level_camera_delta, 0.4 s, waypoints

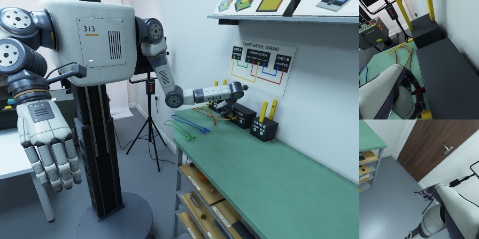R -229 284 338, 0 100 0, 67 0 -75, 96, tips 15 -12 123, 21 106 124, 4 106 125, -13 107 122, -28 104 102. L 308 515 1095, 27 96 3, 60 -15 -79, 1, tips 17 -35 106, 18 -56 108, 6 -45 62, -10 -43 56, -22 -42 51. Base. Camera 546, 2 45 90, 100 -5 0

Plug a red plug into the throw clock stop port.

R500499500 L511500505500500500499t504480488i504518488m500500501r500500500l500500500 B500500500
